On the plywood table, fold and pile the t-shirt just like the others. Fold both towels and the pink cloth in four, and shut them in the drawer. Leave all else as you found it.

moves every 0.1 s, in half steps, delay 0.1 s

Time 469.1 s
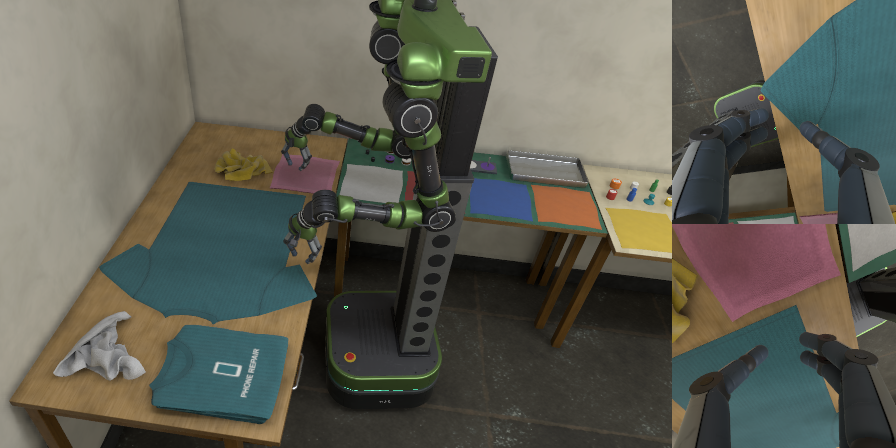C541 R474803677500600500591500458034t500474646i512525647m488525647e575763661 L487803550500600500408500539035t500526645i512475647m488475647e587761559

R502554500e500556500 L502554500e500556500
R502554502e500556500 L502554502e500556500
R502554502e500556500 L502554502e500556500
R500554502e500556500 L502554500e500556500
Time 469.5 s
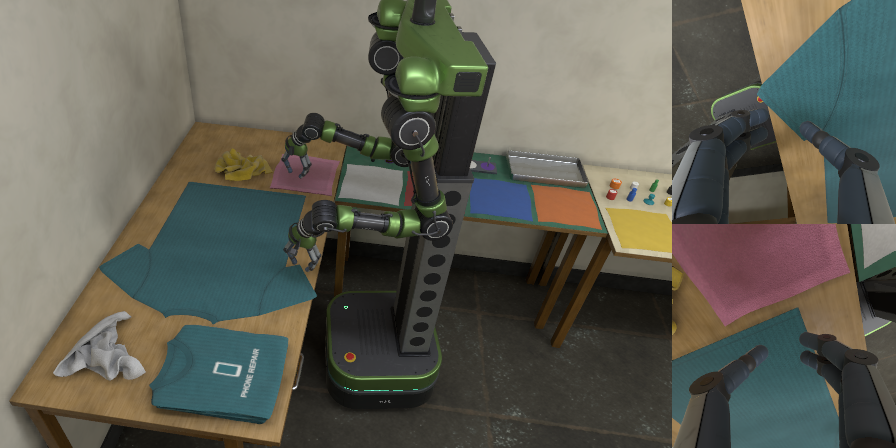C541 R475812677500600500591500458034t500474646i512525647m488525647e575772660 L487812550500600500408500539035t500526645i512475647m488475647e587770559

R500554500e500556500 L502554500e500556500
R500548500e498556500 L500548500e498556500
R502538500e498554500 L500538500e498554498
R502524500e498538500 L500524500e498538498
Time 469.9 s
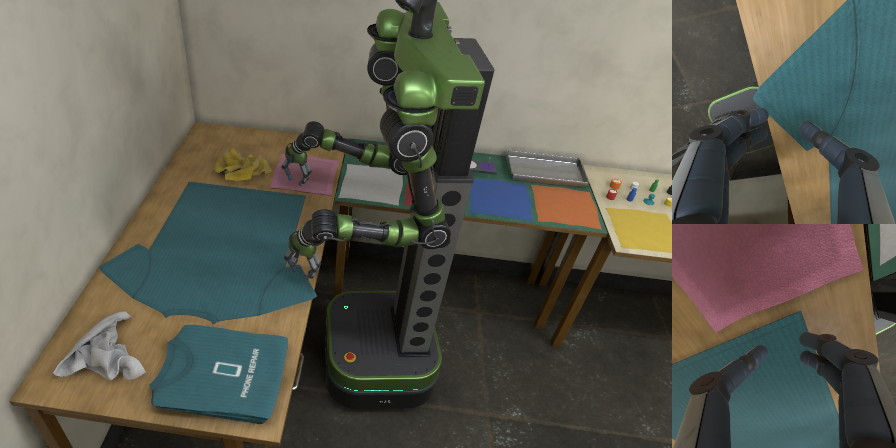C541 R474820677500600500591500458034t500474646i512525647m488525647e575779660 L487819550500600500408500539035t500526645i512475647m488475647e587777559

hold
hold
hold
R502508498 L502508500
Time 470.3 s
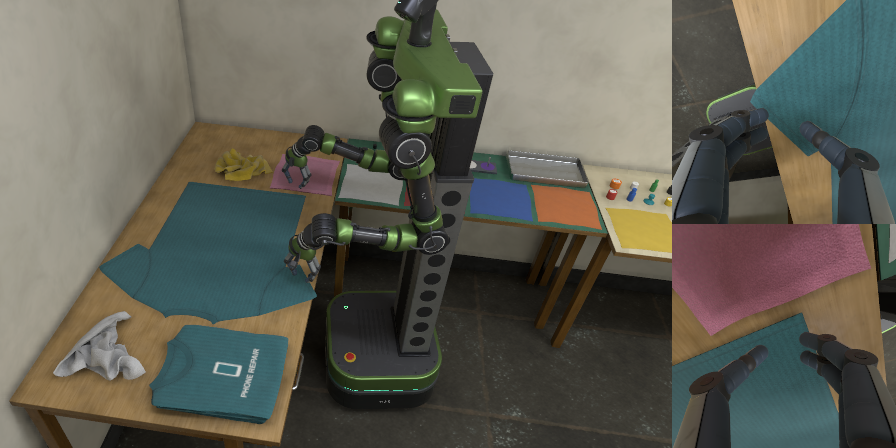C541 R475823677500600500591500458034t500474646i512525647m488525647e575784660 L487822550500600500408500539035t500526645i512475647m488475647e587781559

R503514495 L504514499
R505522493 L505522497
R507528493 L505528497
R505532493 L505534497
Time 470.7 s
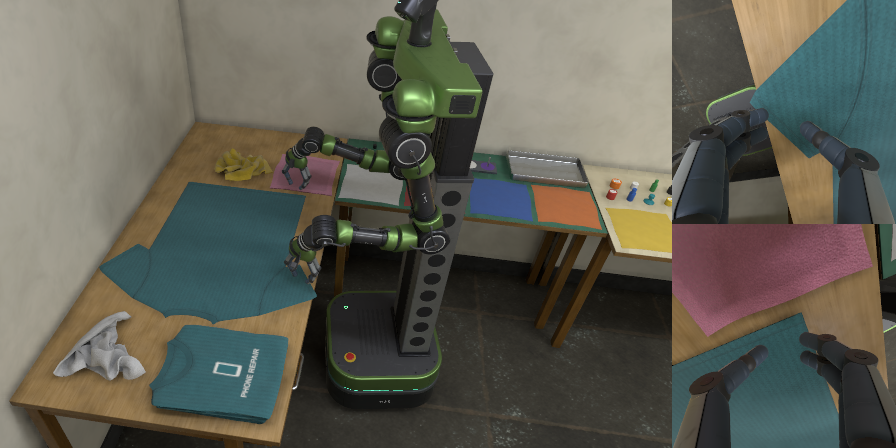C541 R475825676500600500591500458034t500474646i512525647m488525647e576783661 L487825550500600500408500539035t500526645i512475647m488475647e588781560

R505536493 L505536497
R503538493 L504538497
R503538495 L504540499500502500500
R502536498 L502538500
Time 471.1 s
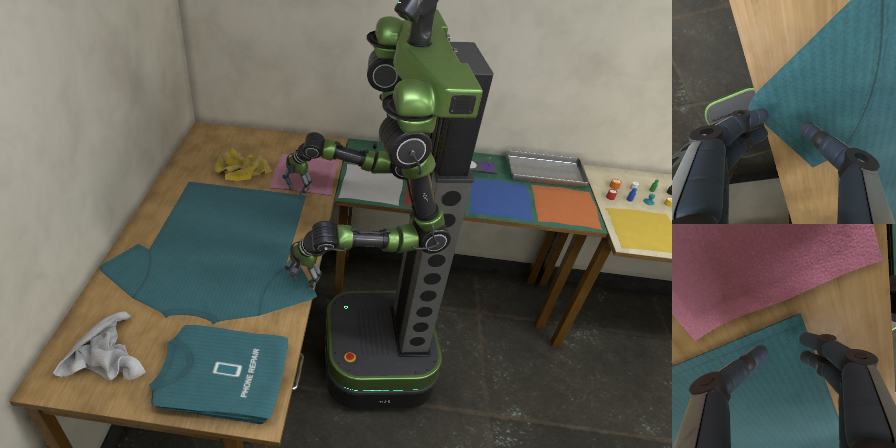C541 R475831675500600500591500458034t500474646i512525647m488525647e577783661 L488830549500600500408500539035t500526645i512475647m488475647e588781560

R502534500 L502536500
R502530500 L502530500500500500500
R502524500 L502524500
R502516500
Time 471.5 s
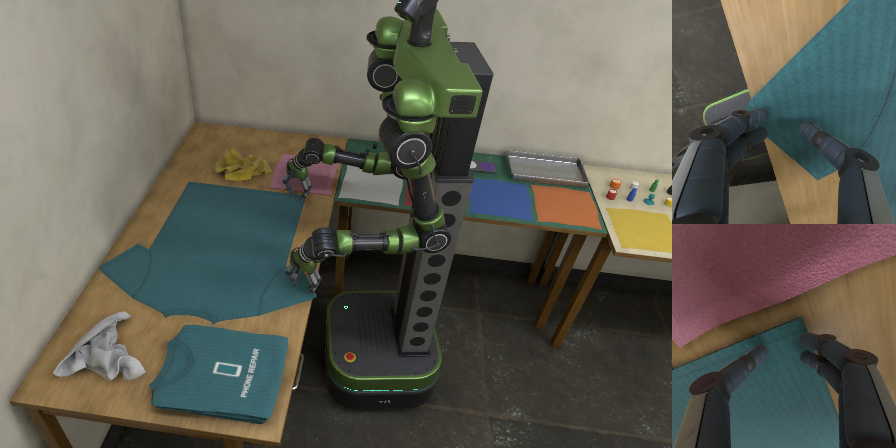C541 R476836675500600500591500458034t500474646i512525647m488525647e578783661 L488836549500600500408500540035t500526645i512475647m488475647e589781560

L500508500
hold
hold
hold
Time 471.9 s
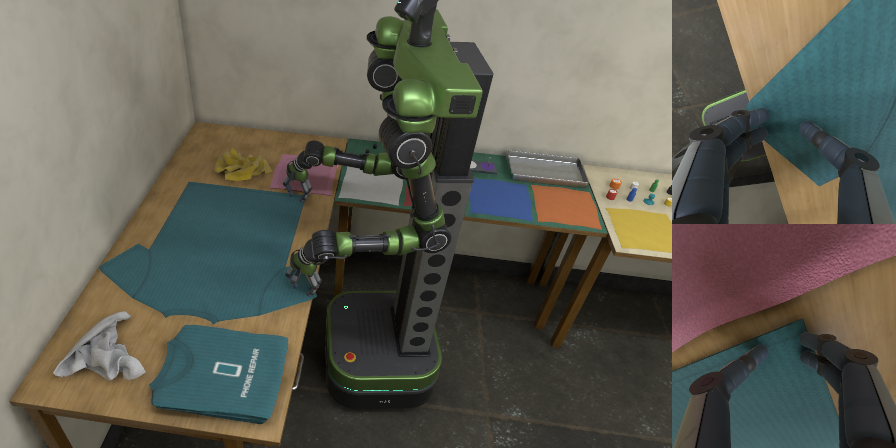C541 R476838675500600500591500458034t500474646i512525647m488525647e578783661 L488838549500600500408500540035t500526645i512475647m488475647e588781560

R500502500 L502502500
R500506500 L502504500
hold
hold
L500502500
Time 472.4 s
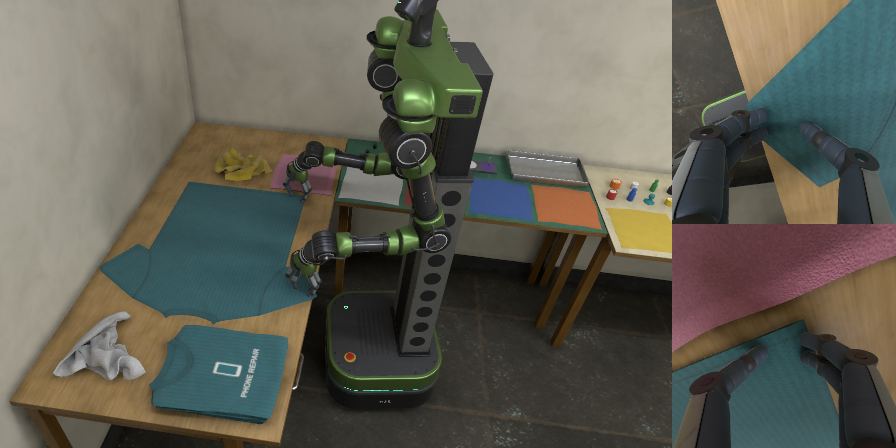C541 R476838675500600500591500458034t500474646i512525647m488525647e578783661 L488838549500600500408500540035t500526645i512475646m488475646e589781560

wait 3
R500504500 L500504500
R500506500
L500506500
Rm500499500
hold
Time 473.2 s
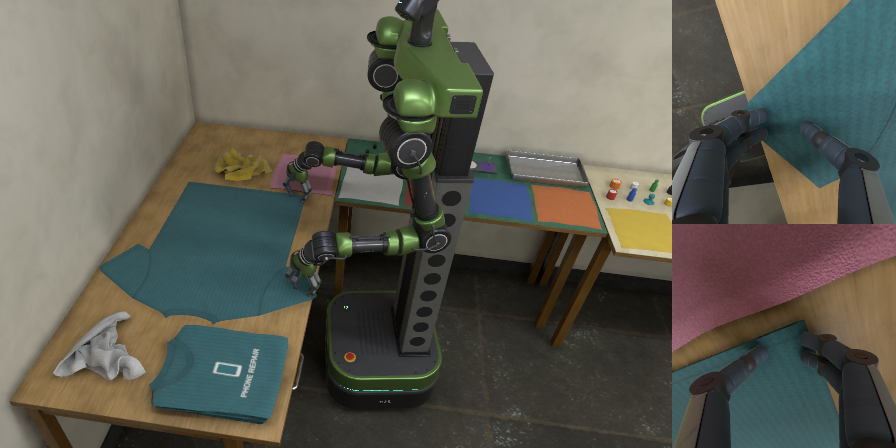C541 R476838675500600500591500458034t500474645i512525647m488525647e578783661 L488838549500600500408500540034t500526646i512475646m488475647e588781560

Lm500500501
Rt500499500 Lt500500501
Ri500499500 Li500500501
hold
Rt500503499i500497499m500497499 Lt500496499i500502499m500503499
R498504502t500510497i500492498m500492498 L498504502t500490497i500508498m500508498
R496502503t500517494i500487496m500487496 L496504503t500482494i500513496m500514496
R495502503t500522491i500483494m500483494 L495502503t500478490i500518494m500518494
R495500503t500518493i500485495m500485495 L495500503t500482492i500515495m500516495
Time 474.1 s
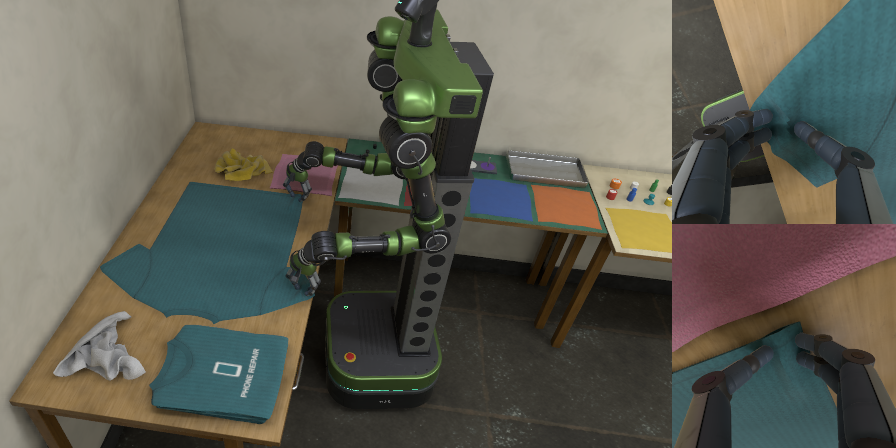C541 R475839675500600500591500458012t500486641i512516644m488516644e577783661 L488839549500600500408500540012t500513642i512484644m488485644e588781560

R495498503i500489497m500489497 L495498503t500490496
R495498503t500508498i500492498m500491498 L495498503t500495500i500506499m500506499
R495498503i500492498 Lt500497501i500504500m500504500
R495500503t500510496i500491497m500490497 L494500501t500495499i500506499m500506499
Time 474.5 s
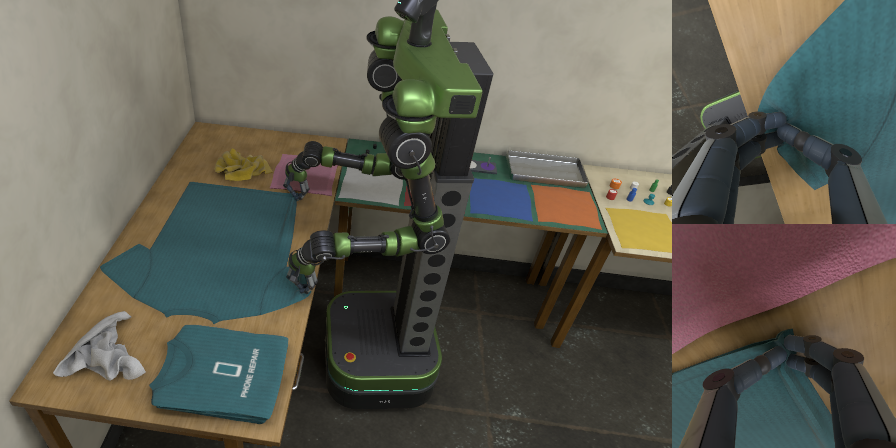C541 R474839676500600500591500458000t500494639i512509643m488509643e576783661 L487839550500600500408500539000t500502638i512494641m488494642e587781559

R495500503t500511495i500489496m500489496 L495500503t500495499i500506499
R495500503i500489496 L493500504t500492497i500509498m500509497
R495500503t500512495m500489496 L495498503i500508497
R495500503i500489496 L495498503t500490495i500510496m500511496
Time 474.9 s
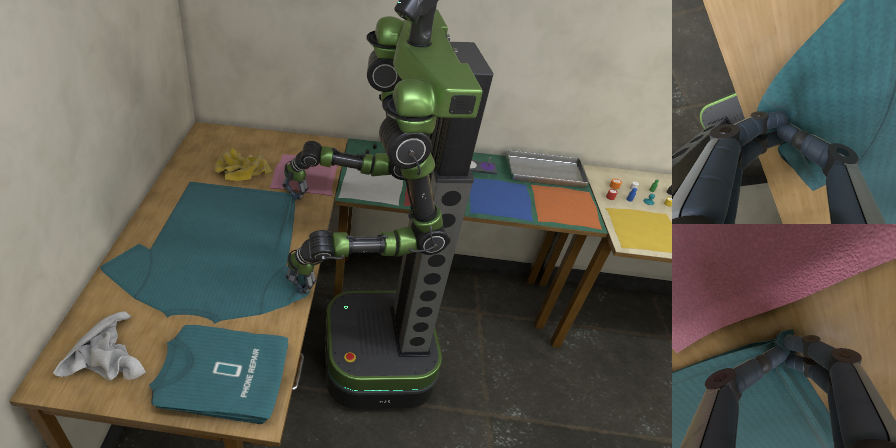C541 R473839676500600500591500458000t500494640i512508643m488508643e575783661 L486839550500600500408500540000t500501639i512495643m488495643e587781559

R495500503m500489495 L495500503t500490495i500510495
R496500503t500513494i500488495m500488495 Lt500490495m500511495
Ri500487495 Lt500489495i500511496
Lm500511495
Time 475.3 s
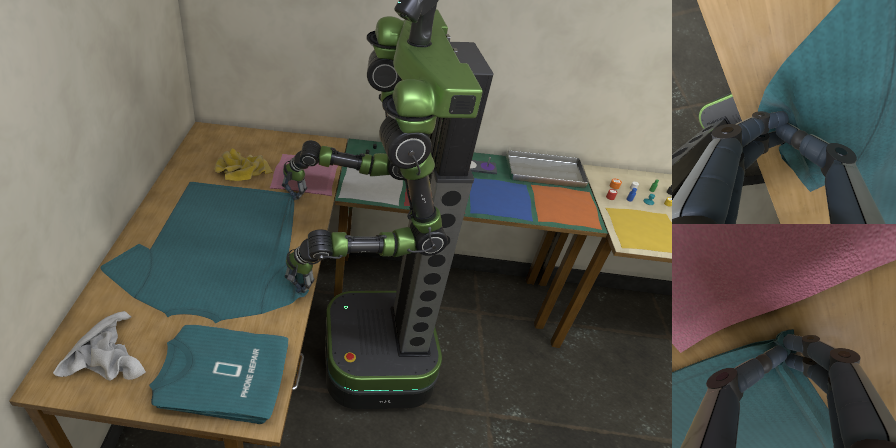C541 R472839677500600500591500458000t500495641i512508644m488508644e574784661 L485839551500600500408500540000t500500639i512496643m488496643e586782558

Rt500514493m500487494 Li500511495
Li500512494m500512494
Ri500486494 Lt500488493
hold
Lm500512494
Rm500486494
hold
L500498500
R498496500t500515492 L498494500
R498492500 L496488501
R496490501 L494484501
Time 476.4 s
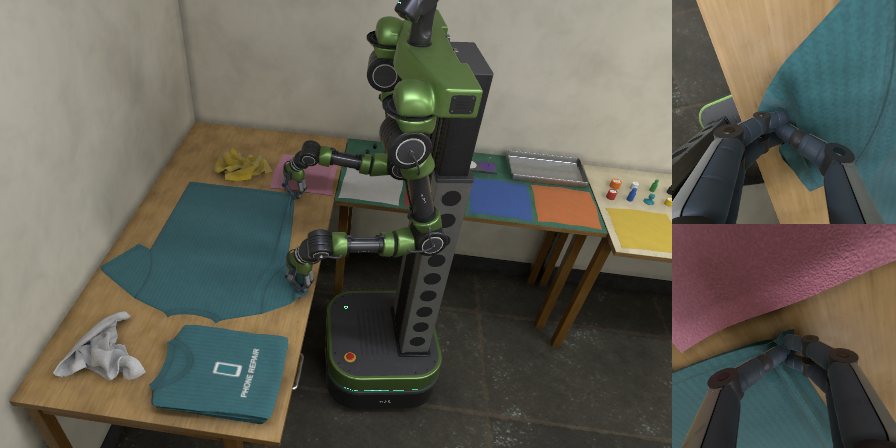C541 R472838677500600500591500458000t500495641i512508645m488507644e574784661 L484838551500600500408500540000t500500640i512496644m488496644e585782558

R498488500 L494480501
R498488502 L494480501
R498486502 L496482501
L498486500
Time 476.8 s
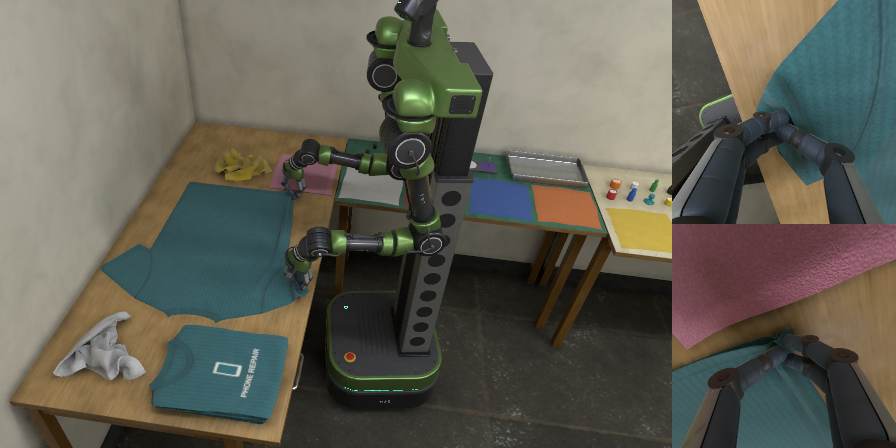C541 R472837677500600500591500458000t500495641i512508645m488507644e573784661 L483835551500600500408500540000t500500640i512496644m488496644e585782558

Lt500507506i500498503m500498503
L500496500t500506506i500500503m500499503
Lt500503504m500501502
Lt500498502i500505500m500505500
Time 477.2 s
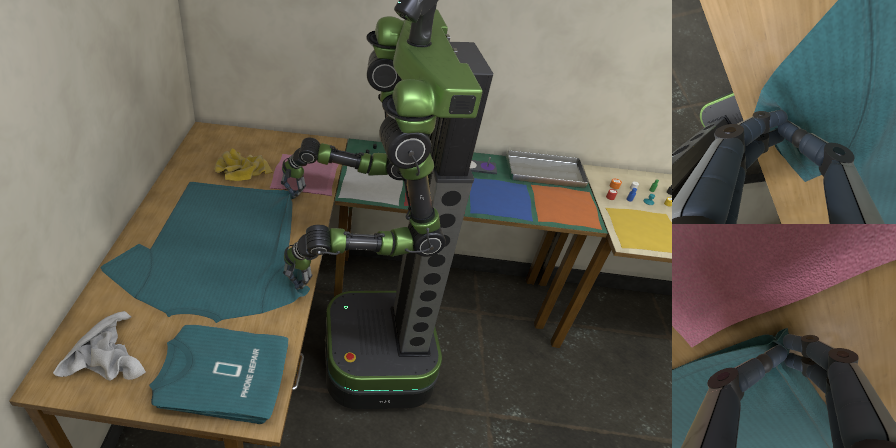C541 R471836677500600500591500458000t500495641i512508645m488507644e573784661 L483834551500600500408500540000t500504645i512495647m488494647e584782558

Lt500498499i500504498m500504498
Lt500488493i500512494m500511494
Lt500479487i500519490m500518490
Lt500478486i500520489m500520490
Li500519490
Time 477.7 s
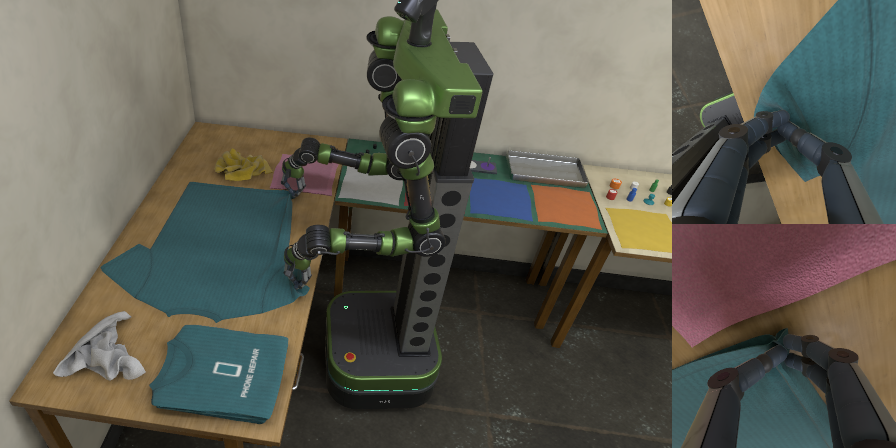C541 R471836677500600500591500458000t500495641i512508645m488507644e573784661 L483834551500600500408500540000t500500643i512498646m488498646e584782558

Lt500480488
hold
hold
Lt500481488
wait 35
Lt500484490i500515492m500514492
Lt500496497i500504497m500504497
Lt500508501i500494500m500493500
Lt500512502i500491500m500491500
Lt500510502
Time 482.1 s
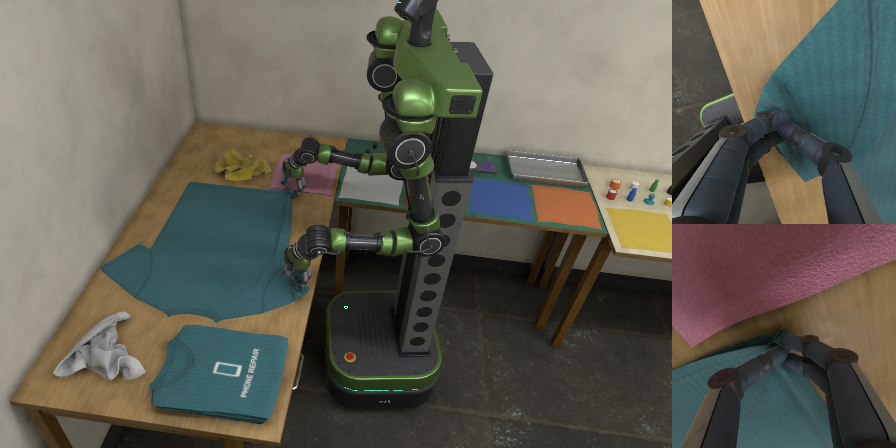C541 R471836677500600500591500458000t500495641i512508645m488507644e573784661 L483834551500600500408500540000t500503643i512496646m488496646e584782558

Lm500495501
hold
Lt500502500i500498500m500498500
Lt500504500i500496500m500496500
L500498500t500503500
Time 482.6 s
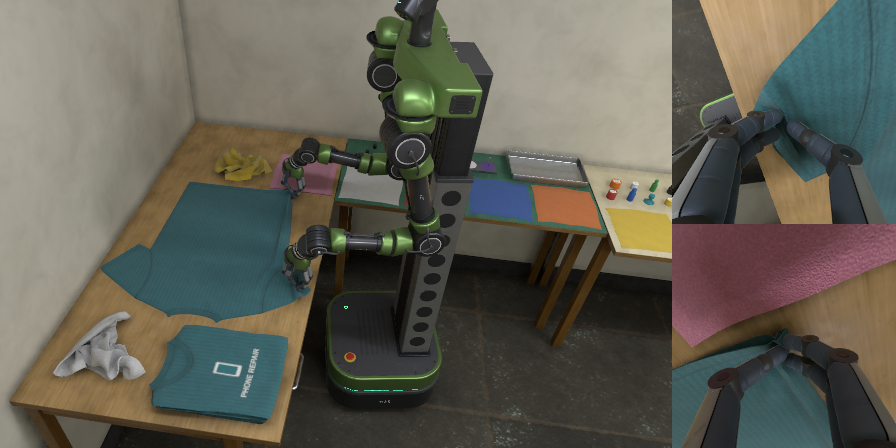C541 R471836677500600500591500458000t500495641i512508645m488507644e573784661 L483834551500600500408500540007t500513645i512489646m488489646e584782558

hold
Lt500501500i500498500
Lt500503500i500497500m500497500
Lt500503500m500497500
hold
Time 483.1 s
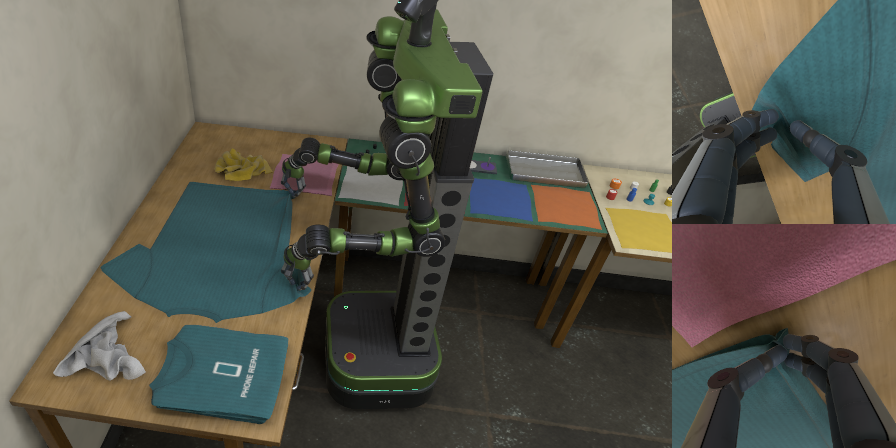C541 R471836677500600500591500458000t500495641i512508645m488507644e573784661 L483834551500600500408500540015t500517645i512484646m488484646e584782558

Li500499500
Lt500504500i500496500m500496500
L500498500
hold
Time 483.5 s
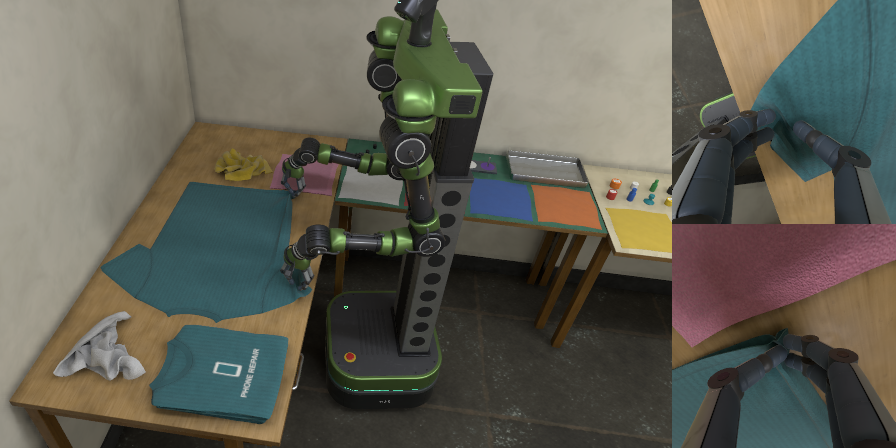C541 R471836677500600500591500458000t500495641i512508645m488507644e573784661 L483834551500600500408500540023t500521645i512481646m488481647e584782558

hold
Lt500503500i500496500m500497500
Lt500503500m500497500
L502498502
hold
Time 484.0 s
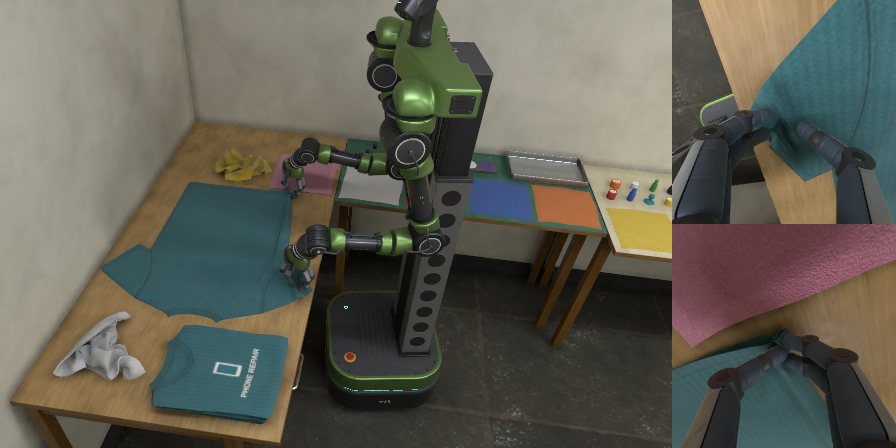C541 R471836677500600500591500458000t500495641i512508645m488507644e573784661 L483834551500600500408500540031t500524645i512476646m488477647e584782558

Lt500504500i500497500m500496500
L500498500
hold
hold
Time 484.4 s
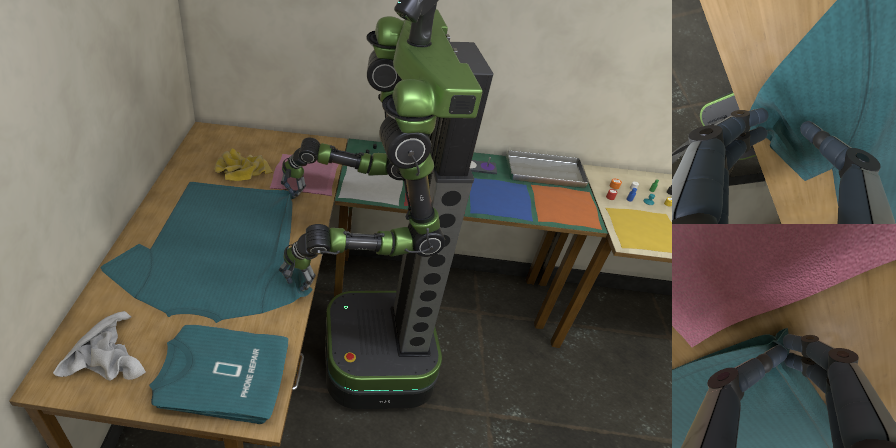C541 R471836677500600500591500458000t500495641i512508645m488507644e573784661 L483834551500600500408500540038t500528645i512474646m488473647e584782558

Lt500503500i500496500m500497500
Lm500497500
hold
Li500499500
Lt500504500i500496500m500496500
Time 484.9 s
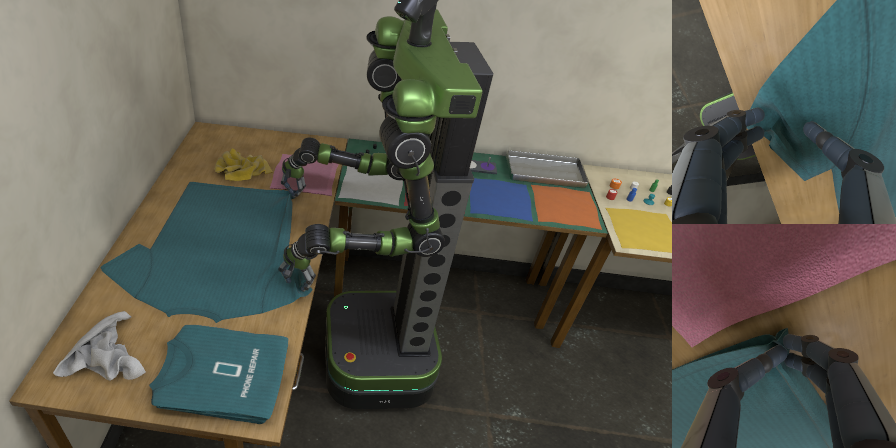C541 R471836677500600500591500458000t500495641i512508645m488507644e573784661 L483834551500600500408500540044t500531645i512470647m488470647e584782558

Li500497500
hold
Lt500501500
L500502500
L500508500
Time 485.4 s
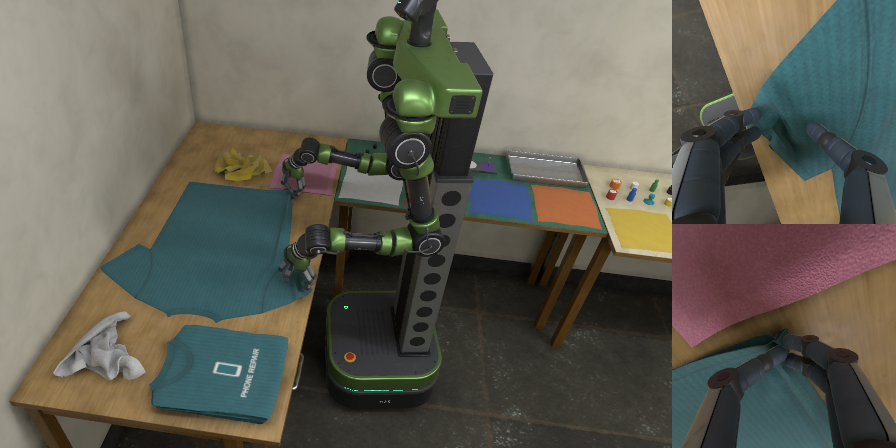C541 R471836677500600500591500458000t500495641i512508645m488507644e573784661 L483834551500600500408500540050t500534645i512468646m488467647e584782558

L500514502
L502520502
L502522502
L502520500
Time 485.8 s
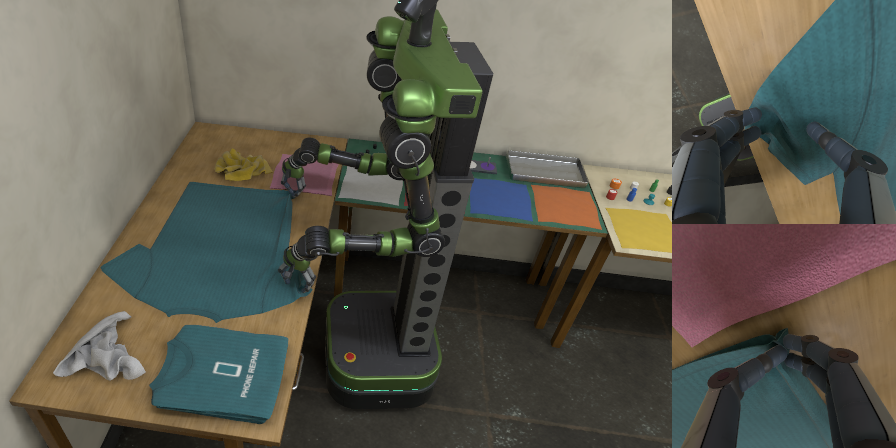C541 R471836677500600500591500458000t500495641i512508645m488507644e573784661 L483837551500600500408500540050t500534645i512468646m488467647e584782558

L502514500
L500508500
hold
hold
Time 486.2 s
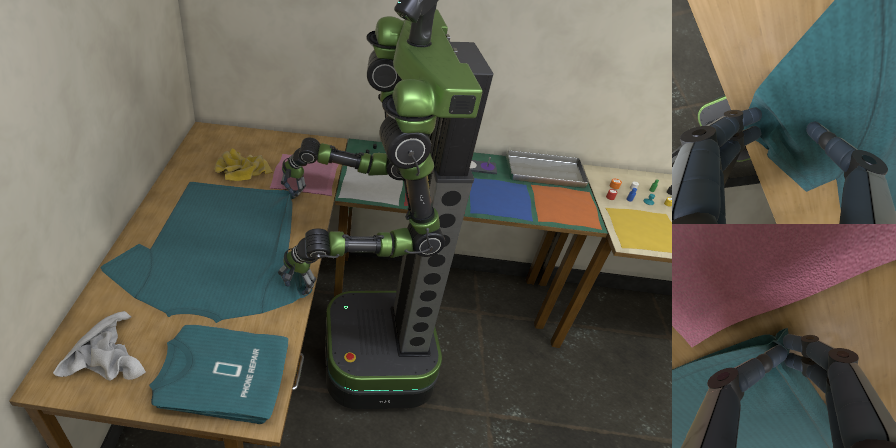C541 R471836677500600500591500458000t500495641i512508645m488507644e573784661 L483838551500600500408500540050t500534645i512467646m488467647e584782558

Lt500499500i500501500m500501500
Lt500496500i500503500m500503500
L500502500t500489498i500508499m500509499
L498502500t500481495i500515497m500516497
Lt500476492i500520495m500520495
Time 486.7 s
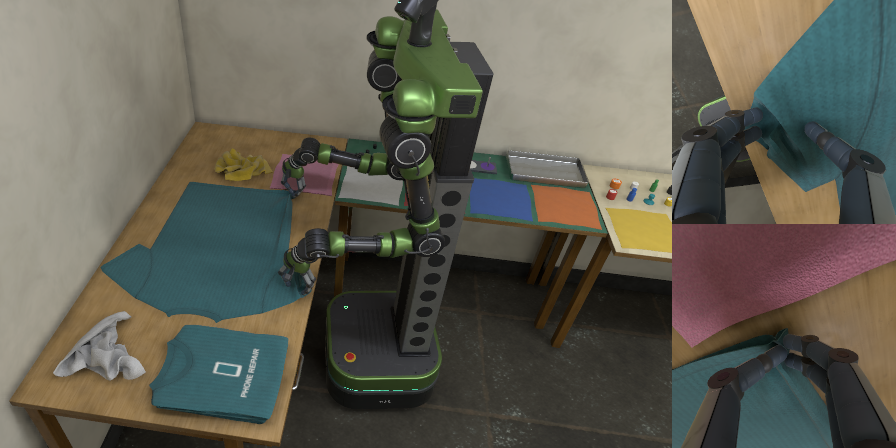C541 R471836677500600500591500458000t500495641i512508645m488507644e573784661 L483838551500600500408500540038t500527644i512472646m488472646e584782557

L498502500t500481493i500517495m500517495
L498502502t500491498i500510498m500510498
L498500502t500500502i500502501m500502501
L498500502t500504504i500499502m500499502
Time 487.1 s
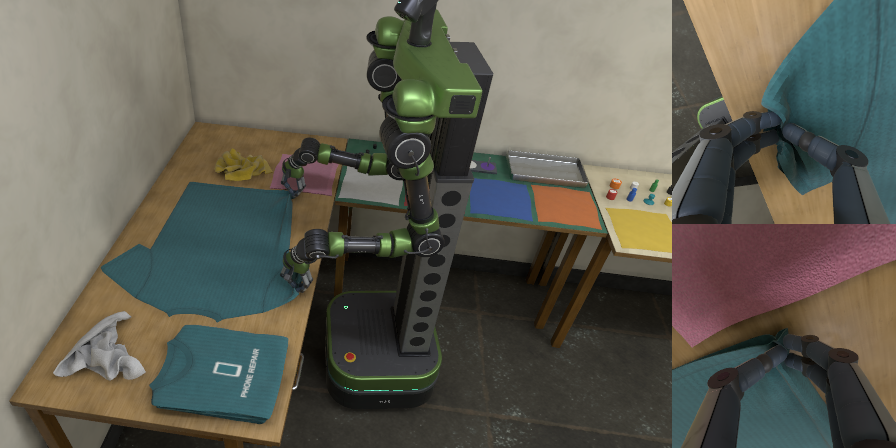C541 R471836677500600500591500458000t500495641i512508645m488507644e573784661 L482839551500600500408500540000t500507638i512490642m488489642e583783557

L498500500t500506503i500497502m500497502
L498500500t500507504i500495503m500495503
L498500500t500508504i500494503m500494503
L498502502t500504503i500497502m500497502
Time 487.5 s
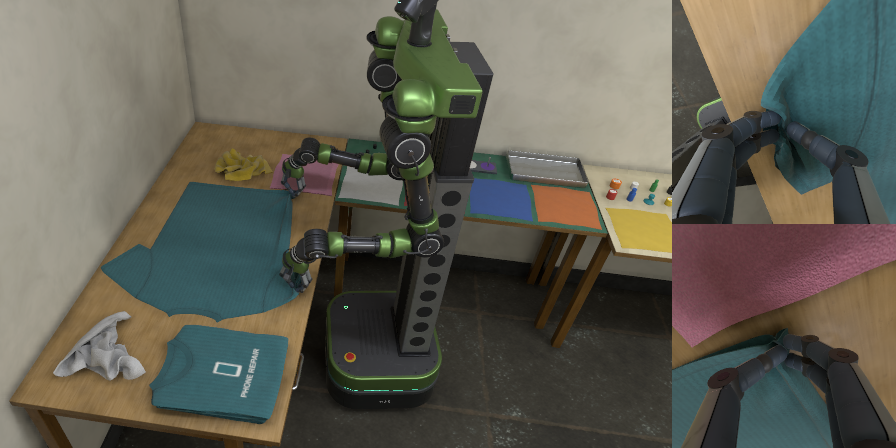C541 R471836677500600500591500458000t500495641i512508645m488507644e573784661 L481839551500600500408500540010t500514643i512487645m488487645e583783557

L498502502t500498500i500501500m500502500
L498504502t500489496i500508498m500508498
Lt500482492i500514495m500514495
L498504500t500482491i500515494m500515494
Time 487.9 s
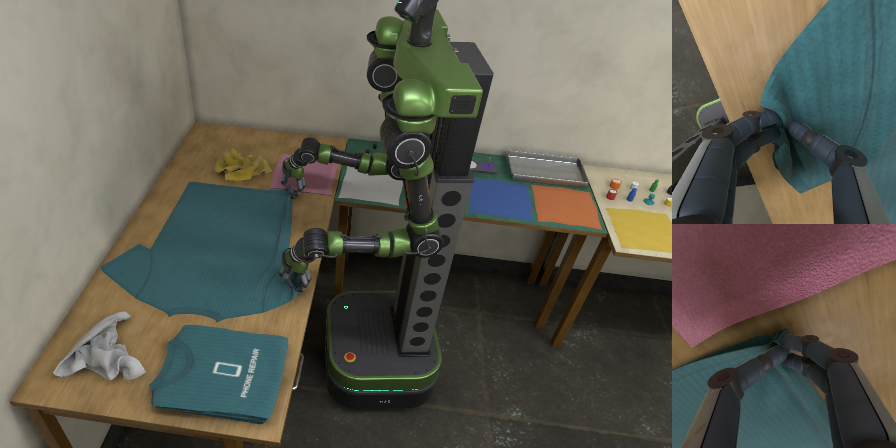C541 R471836677500600500591500458000t500495641i512508645m488507644e573784661 L481839552500600500408500540003t500509642i512490644m488490644e583783557

L496502501t500486493i500513495m500513495
hold
hold
L498502502t500486493
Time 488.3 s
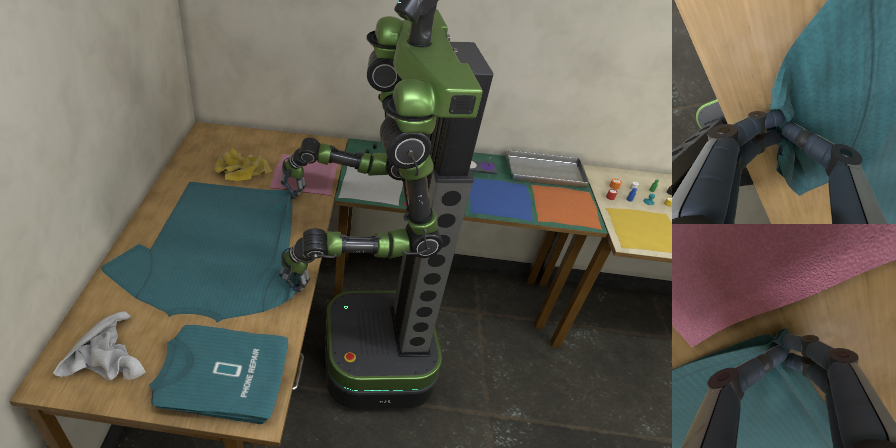C541 R471836677500600500591500458000t500495641i512508645m488507644e573784661 L481839552500600500408500540000t500506641i512493644m488493644e582783557

Li500513495m500512495
hold
hold
Lt500485492m500513494
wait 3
R500498500 L500500500
R500494500 L496490501
R498490500 L492478502
R496486501 L486464501i500513494
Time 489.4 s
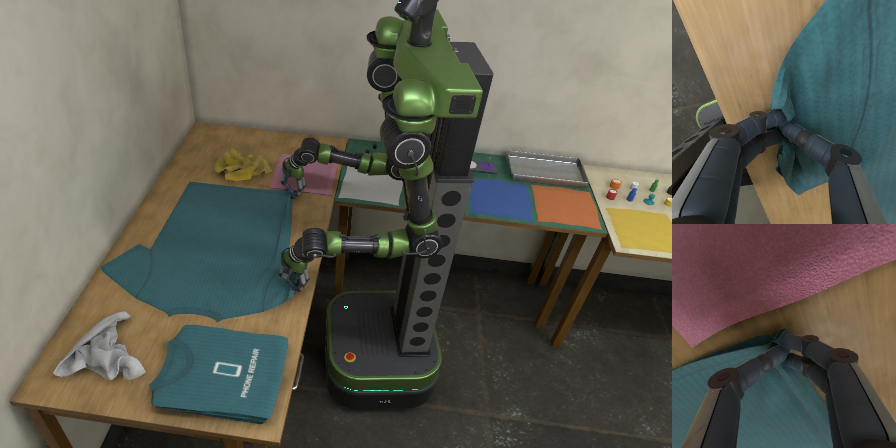C541 R471835677500600500591500458000t500495641i512508645m488507644e573784661 L480838552500600500408500540000t500507641i512493644m488493644e581783556

R494484501 L484456501
R494484501 L482452502
R494482501 L478450502
R492482502 L474448503
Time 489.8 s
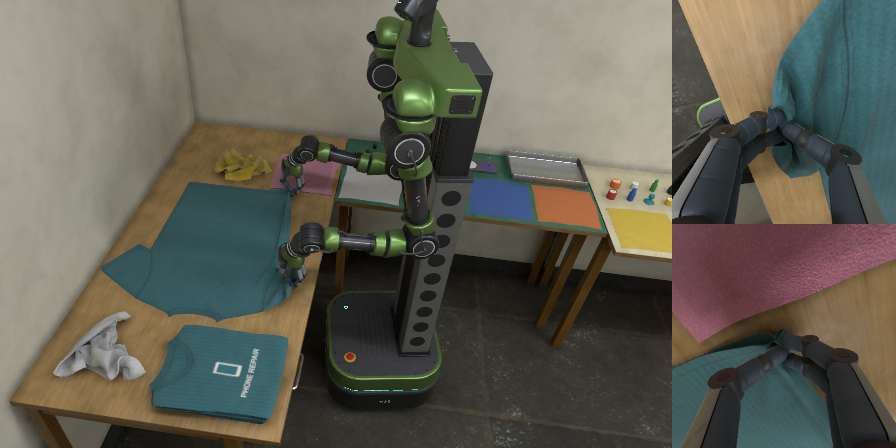C541 R470833677500600500591500458000t500495641i512508645m488507644e572784661 L477832552500600500408500540000t500506641i512493644m488493644e578784556

R490480502 L470446504
R486480503 L466446505
R486480503 L460446506
R484482503 L456446507
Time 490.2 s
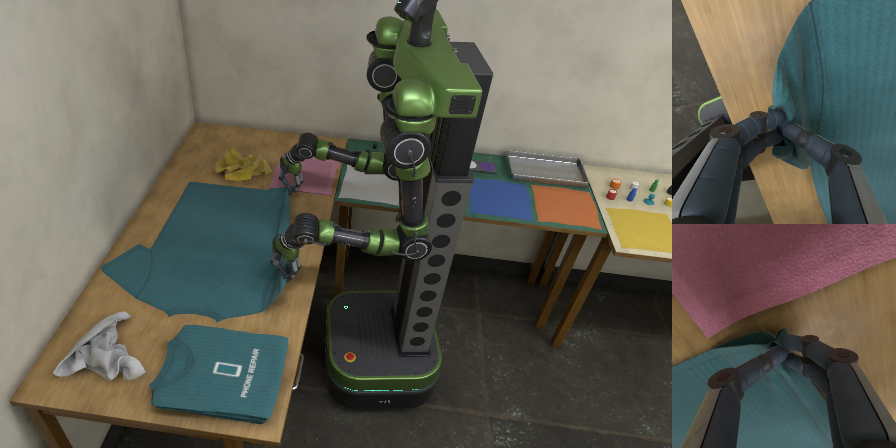C541 R468830677500600500591500458000t500495641i512508645m488507644e569785661 L472823553500600500408500540000t500506641i512493644m488493644e571786555

R484482503 L452446506
R482484504 L448450506
R478484502 L442452508
R478486502 L438456508
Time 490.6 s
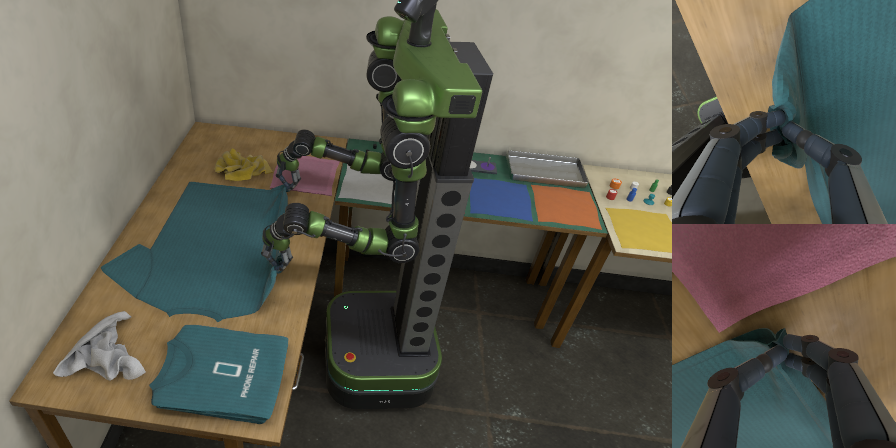C541 R465827678500600500591500458000t500495641i512508645m488507644e566786662 L464815554500600500408500540000t500506641i512493644m488493644e560787553

R478486502 L436460509
R476488505 L435466509
R476490505 L433472510
R475492505 L429478510
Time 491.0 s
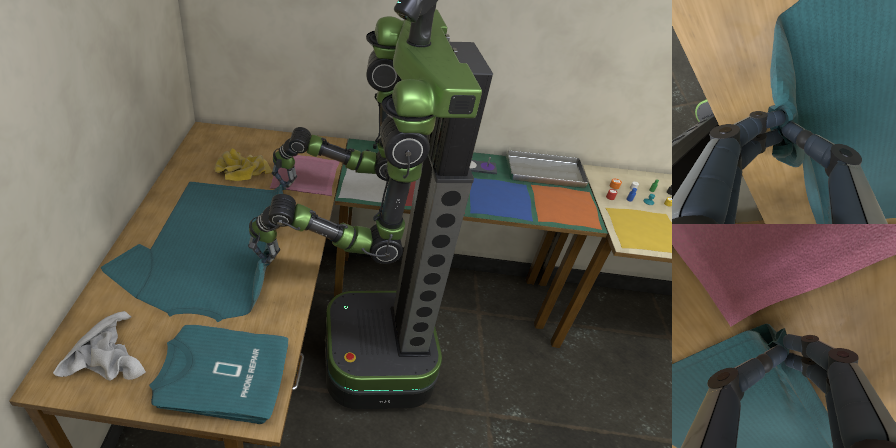C541 R461825678500600500591500458000t500495641i512508645m488507644e561786662 L453809555500600500408500540000t500506641i512493644m488493644e547787553

R474494503 L426482509
R474498503 L426490509
R472500504 L426496509
R474502503 L427504511
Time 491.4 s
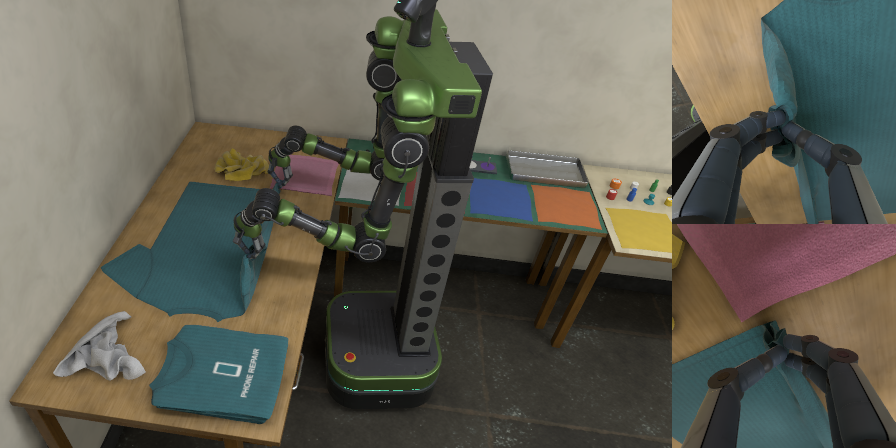C541 R457825679500600500591500458000t500495641i512508645m488507644e556787662 L441807557500600500408500540000t500506641i512493644m488493644e535785552

R474504503 L433508510
L452508506
R492500502 L474504503
hold
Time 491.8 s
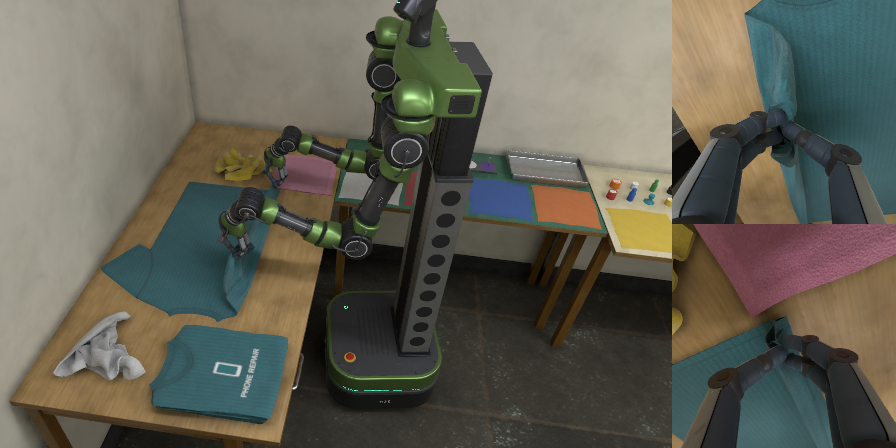C541 R453825679500600500591500458000t500495641i512508645m488507644e553787663 L432808558501600500408501540000t500506641i512493644m488493644e528783553

L500498500
hold
hold
hold
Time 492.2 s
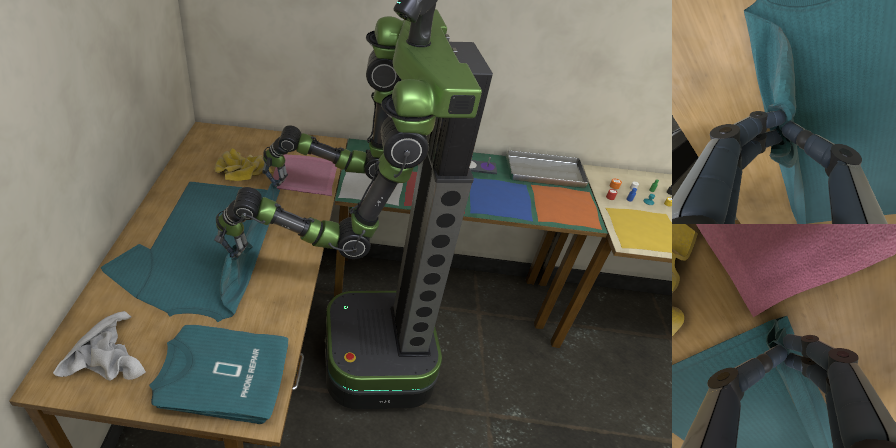C541 R453825679500600500591500458000t500495641i512508645m488507644e553787663 L430808558500600500408500540000t500506641i512493644m488493644e527783553

hold
L504498499
hold
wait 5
R494504501 L480508502
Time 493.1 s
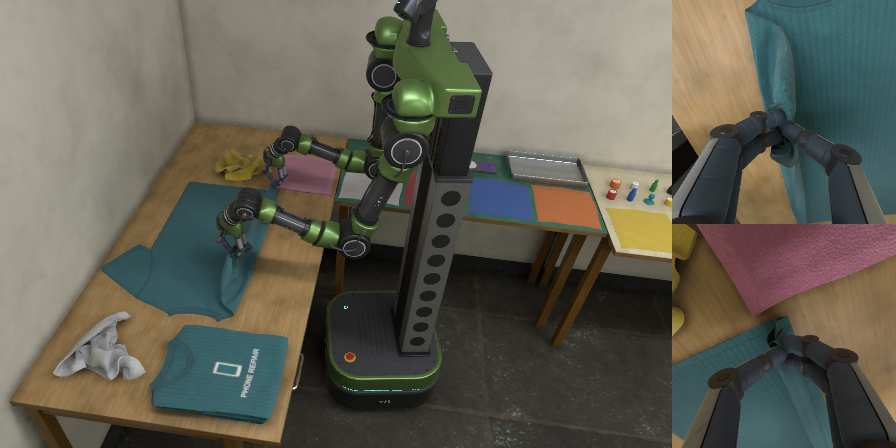C541 R453825679500600500591500458000t500495641i512508645m488507644e553787663 L430808558500600500408500540000t500506641i512493644m488493644e527783553

R486506503 L460516506
R478510504 L444526507
R476512505 L438532508
R480516504 L442538508
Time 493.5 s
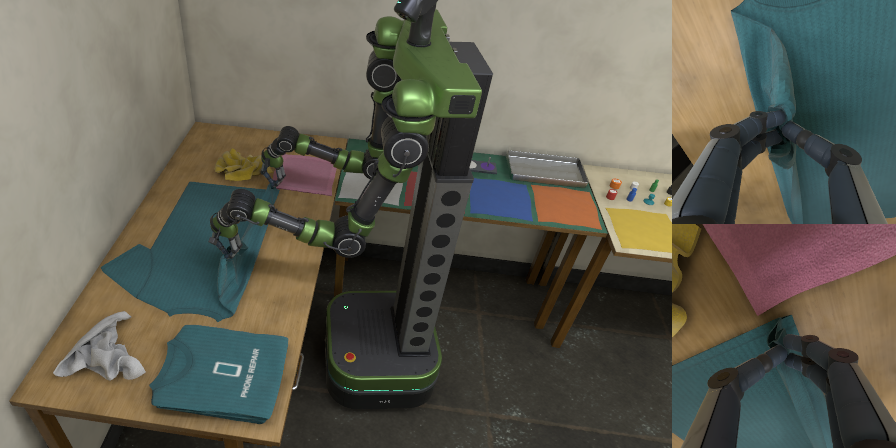C541 R450827680500600500591500458000t500495641i512508645m488507644e550787663 L423812559500600500408500540000t500506641i512493644m488493644e522781553

R482514502 L446540507
R484516501 L453542508
R484516501 L456544507
R486518503 L460548506
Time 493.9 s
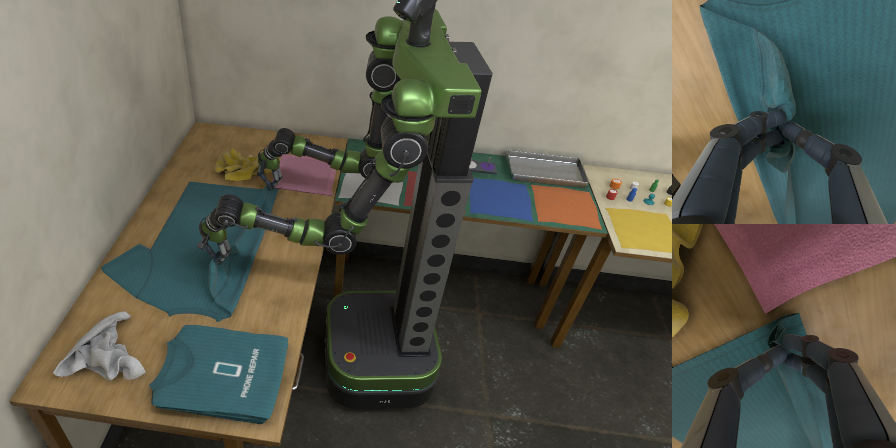C541 R447830680500600500591500458000t500495641i512508645m488507644e548787663 L414819560501600500408501540000t500506641i512493644m488493644e515778553

R488516502 L464548505
R490516502 L470548504
R492516502 L474546503
R492516502 L478546502
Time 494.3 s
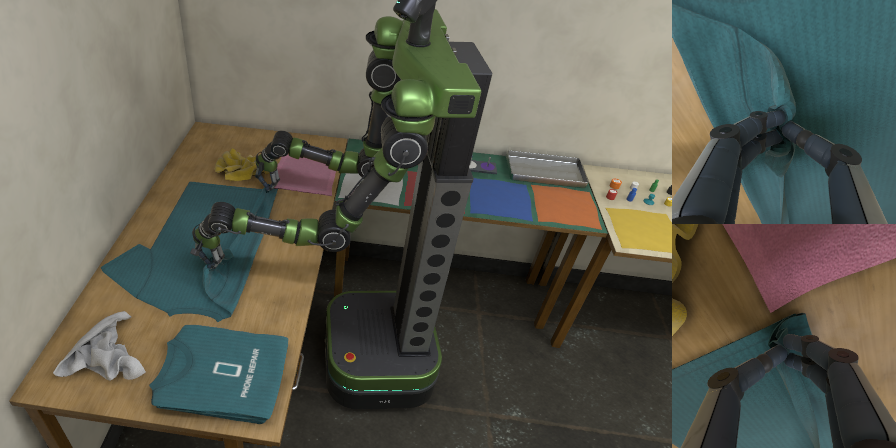C541 R445833681500600500591500458000t500495641i512508645m488507644e546787664 L409827561500600500408500540000t500506641i512493644m488493644e511776553

R494516501 L482544502
R494514501 L484542501
R496514501 L488536500
L492526502
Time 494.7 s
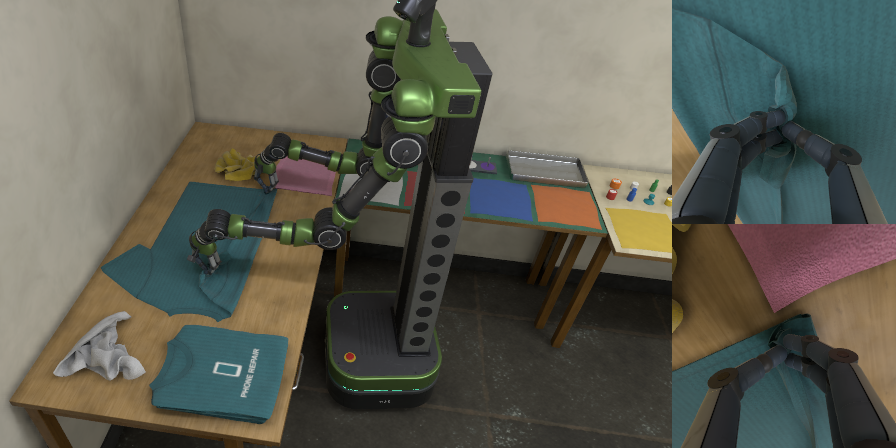C541 R443835681500600500591500458000t500495641i512508645m488507644e545787664 L406834562500600500408500540000t500506641i512493644m488493644e508774554

hold
hold
hold
hold
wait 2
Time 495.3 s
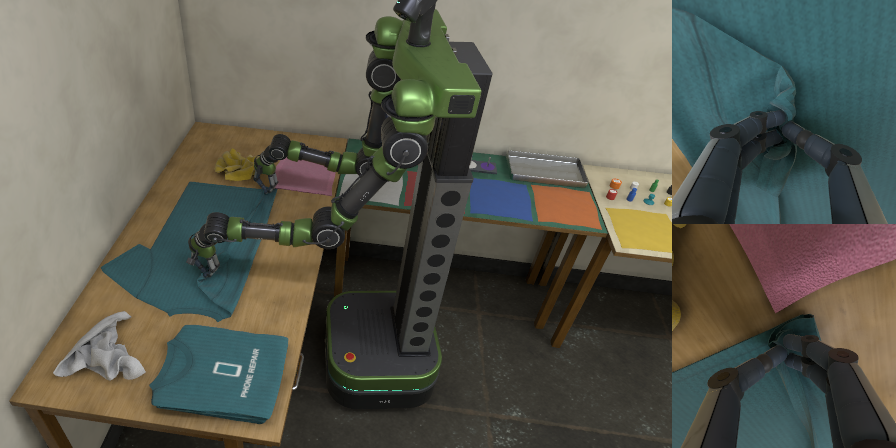C541 R443836681500600500591500458000t500495641i512508645m488507644e545787664 L405836562500600500408500540000t500506641i512493644m488493644e508774554

R504498499
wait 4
R500498502t500511495i500489495m500490496 L500498500t500487494i500511495m500511495
R498498502t500509496i500490496m500491496 L498498500t500489495i500510496m500510496
R496498503t500505498i500494498m500495498 L496498503t500493498i500506498m500506498
